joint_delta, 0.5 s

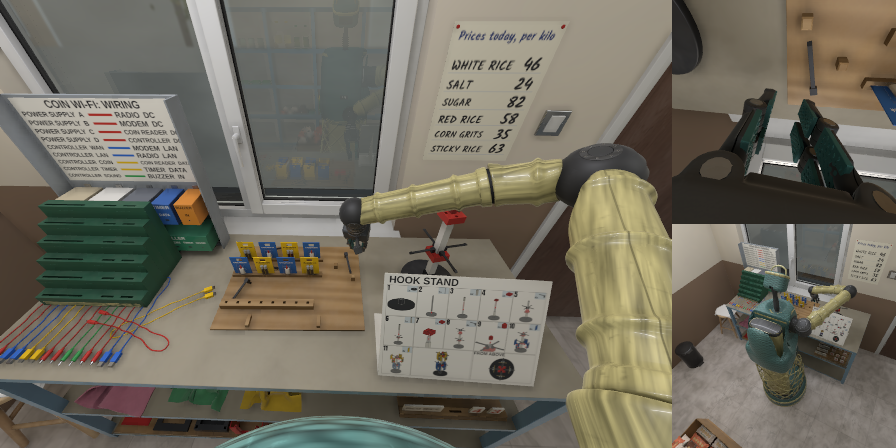R joints 105 29 60 107 -113 -67 -79, 790 -71 153, 43 -12 -90, 28 96 0, 30. Torso joints 657. Base. Camera 136 1 772, 78 1 -63, 1 -100 0

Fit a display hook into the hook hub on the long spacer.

R467514466509356666336500 B500500500
